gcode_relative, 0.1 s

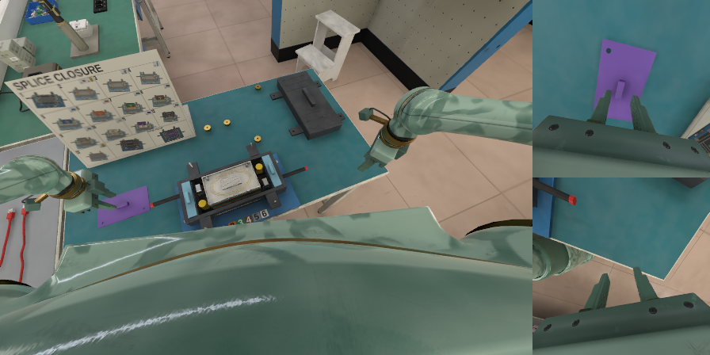R 332 -334 143, 1 1 -100, 77 -64 0, 42. L 318 478 58, 0 0 -100, 96 27 0, 34. Base. Camera 104 -6 615, 40 -4 -92, -10 -99 0

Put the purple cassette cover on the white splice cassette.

T2 G91 G1 X0.2 Y0.4 Z-8.6
